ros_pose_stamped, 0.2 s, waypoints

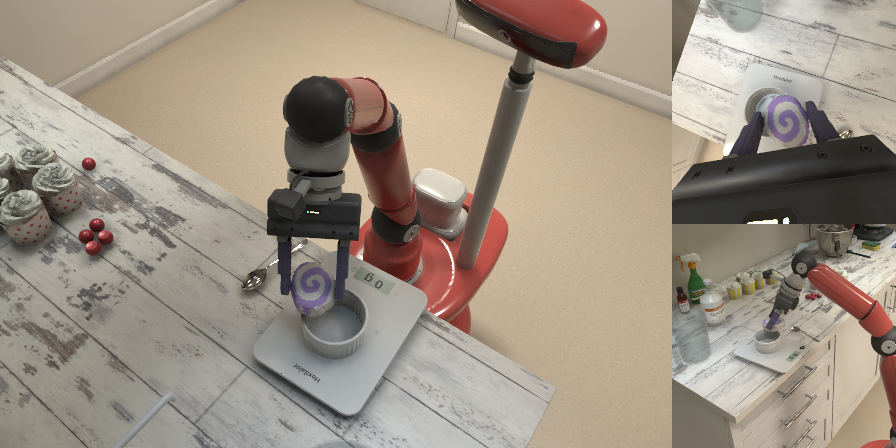R 528 137 1007, 43 27 -86, 53 -85 0, 59. Camera 831 402 1596, -52 -39 -76, -60 80 0
pose: {position: {x: 0.5276, y: 0.1368, z: 1.0071}, orientation: {x: -0.927, y: -0.266, z: -0.254, w: 0.074}}
gripper: {position: 0.0590}

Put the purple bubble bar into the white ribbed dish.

pose: {position: {x: 0.5282, y: 0.1684, z: 1.0029}, orientation: {x: -0.922, y: -0.280, z: -0.256, w: 0.078}}
gripper: {position: 0.0524}
